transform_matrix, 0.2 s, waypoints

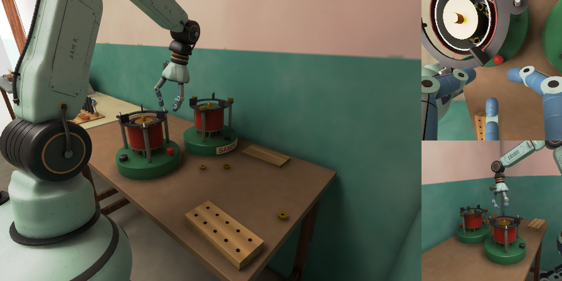R 414 42 261, -16 22 -96, 55 -79 -27, 46, tips 0 -31 147, 27 15 146, -26 16 146. Base. Camera -246 -485 506, 79 44 -43, 48 -88 -2
matrix: 0.818 0.553 -0.160 0.414 0.575 -0.788 0.220 0.042 -0.004 -0.271 -0.962 0.261; gripper: 0.046; thumb: 0.000 -0.031 0.147; index: 0.027 0.015 0.146; middle: -0.026 0.016 0.146
base: 0.000 0.000 0.000

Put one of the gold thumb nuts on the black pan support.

matrix: 0.715 0.682 -0.156 0.427 0.699 -0.697 0.157 0.008 -0.002 -0.222 -0.975 0.240; thumb: 0.000 -0.032 0.147; middle: -0.027 0.016 0.146
